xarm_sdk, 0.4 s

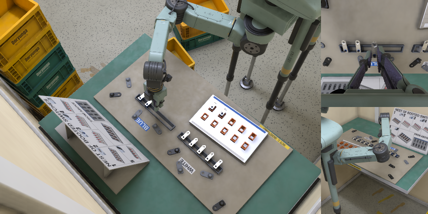R 696 -148 87, 7 0 -100, 5 100 0, 14. Base. Camera 1084 375 1376, -27 -35 -90, -68 73 -8
arm.set_servo_cartesian([695.7, -148.5, 87.2, 179.9, 4.0, 177.0])
arm.set_gripper_position(96)
base.move(0.0, 0.0, 0.0)

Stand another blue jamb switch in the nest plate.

arm.set_servo_cartesian([654.9, -83.2, 97.1, 180.1, 2.9, 177.8])
arm.set_gripper_position(55)
base.move(-0.1, -0.1, 0.0)
